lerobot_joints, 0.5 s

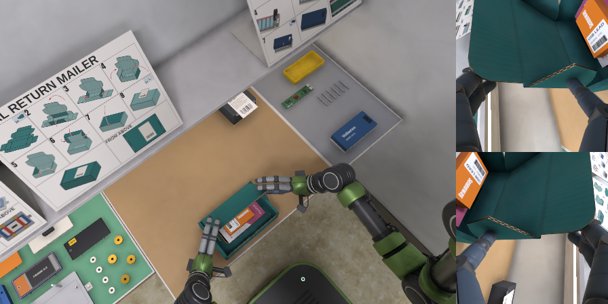R joints 8 -21 112 32 -69 -67, 459 -102 989, 62 75 -21, 5 23 97, 97, tips 0 -57 145, 12 57 147, -12 56 146. L joints 9 -21 112 32 -69 -68, 459 105 989, 62 -76 -21, -5 23 -97, 96, tips 0 57 145, 12 -56 146, -12 -56 147. Torso joints 757. Base. Camera 234 171 2052, 34 -23 -91, -63 -78 -4
{"right_j1.pos": 7.9, "right_j2.pos": -20.9, "right_j3.pos": 112.1, "right_j4.pos": 31.6, "right_j5.pos": -68.7, "right_j6.pos": -67.3, "right_grip.pos": 77, "right_thumb_x.pos": 0.0, "right_thumb_y.pos": -57.4, "right_thumb_z.pos": 145.3, "right_index_x.pos": 11.5, "right_index_y.pos": 56.5, "right_index_z.pos": 146.7, "right_middle_x.pos": -11.5, "right_middle_y.pos": 56.3, "right_middle_z.pos": 146.2, "left_j1.pos": 8.5, "left_j2.pos": -20.6, "left_j3.pos": 112.0, "left_j4.pos": 31.6, "left_j5.pos": -69.4, "left_j6.pos": -68.1, "left_grip.pos": 76, "left_thumb_x.pos": 0.0, "left_thumb_y.pos": 57.2, "left_thumb_z.pos": 145.5, "left_index_x.pos": 11.5, "left_index_y.pos": -56.3, "left_index_z.pos": 146.4, "left_middle_x.pos": -11.5, "left_middle_y.pos": -56.4, "left_middle_z.pos": 146.7, "t1.pos": 757.5, "forward.pos": 0.0, "left.pos": 0.0, "turn_left.pos": 0.0}

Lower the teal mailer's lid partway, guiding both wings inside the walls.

{"right_j1.pos": 9.6, "right_j2.pos": -25.2, "right_j3.pos": 110.5, "right_j4.pos": 27.5, "right_j5.pos": -64.8, "right_j6.pos": -81.1, "right_grip.pos": 76, "right_thumb_x.pos": 0.0, "right_thumb_y.pos": -56.9, "right_thumb_z.pos": 145.4, "right_index_x.pos": 11.5, "right_index_y.pos": 55.7, "right_index_z.pos": 146.8, "right_middle_x.pos": -11.5, "right_middle_y.pos": 56.7, "right_middle_z.pos": 146.0, "left_j1.pos": 10.5, "left_j2.pos": -25.2, "left_j3.pos": 110.4, "left_j4.pos": 28.0, "left_j5.pos": -64.7, "left_j6.pos": -82.3, "left_grip.pos": 76, "left_thumb_x.pos": 0.0, "left_thumb_y.pos": 57.3, "left_thumb_z.pos": 145.6, "left_index_x.pos": 11.5, "left_index_y.pos": -56.2, "left_index_z.pos": 147.0, "left_middle_x.pos": -11.5, "left_middle_y.pos": -56.3, "left_middle_z.pos": 147.0, "t1.pos": 757.4, "forward.pos": -0.2, "left.pos": 0.0, "turn_left.pos": 0.0}
